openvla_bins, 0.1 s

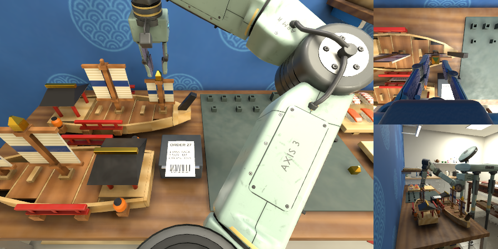R -86 -166 520, 0 55 83, 100 1 0, 29. Base. Head 0 46. Camera 490, 0 -70 -72

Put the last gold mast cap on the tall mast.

133 127 121 127 128 129 71 128 128 128 128 128
